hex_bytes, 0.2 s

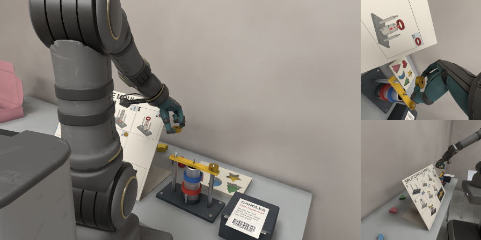R 15 300 679, 37 90 -22, 53 0 85, 13, tips 14 21 91, 14 56 92, 5 38 53. Base. Camera 1313, 2 36 93, 100 -7 0

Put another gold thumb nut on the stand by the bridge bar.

87980691F8B07FC968FFF800800800800800800800800800800800800
